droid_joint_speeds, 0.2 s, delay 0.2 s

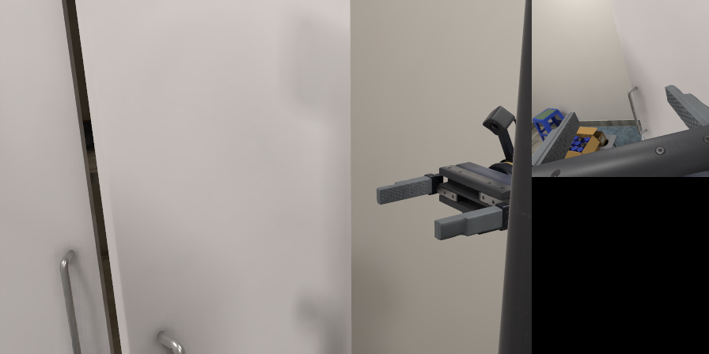R joints 8 -12 138 71 107 48, 142 193 1195, -29 95 -7, 95 30 3, 110. Torso joints 528. Camera -421 360 1390, 97 0 -25, -1 -100 -5

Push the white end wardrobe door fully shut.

[-0.26, -0.19, -0.13, 0.04, -0.27, 0.25, 0.41, 0.000]
